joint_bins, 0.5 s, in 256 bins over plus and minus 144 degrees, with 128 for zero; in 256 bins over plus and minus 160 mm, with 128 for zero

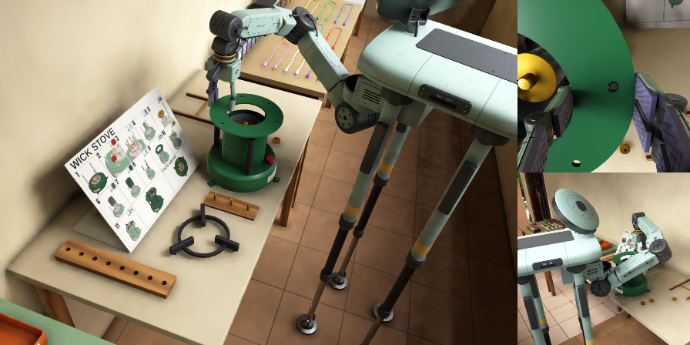R joints 20 115 -70 103 -61 102 -10, 568 268 242, 0 -1 -100, 98 18 0, 53. Torso joints 618. Base. Camera -123 1125 959, 39 -63 -67, -80 -60 10

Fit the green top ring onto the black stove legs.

128 127 127 129 127 127 128 92 128 128 128 128
